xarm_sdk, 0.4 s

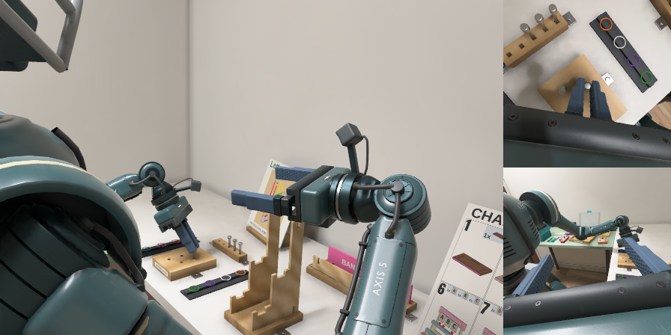R 390 -99 340, -32 95 -7, 94 32 9, 110. L 494 299 58, 34 -38 -86, -76 -65 -1, 10. Base. Camera -9 -586 530, 59 77 -25, 80 -60 3
right.set_servo_cartesian([389.9, -98.5, 340.5, 126.1, -83.3, 162.6])
right.set_gripper_position(850)
left.set_servo_cartesian([494.3, 299.0, 58.3, -179.5, -30.6, -49.7])
left.set_gripper_position(80)
base.move(0.0, 0.0, 0.0)

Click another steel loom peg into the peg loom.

right.set_servo_cartesian([391.2, -97.9, 339.9, 126.7, -83.3, 162.0])
left.set_servo_cartesian([493.1, 299.4, 44.9, -180.2, -29.8, -49.3])
left.set_gripper_position(0)
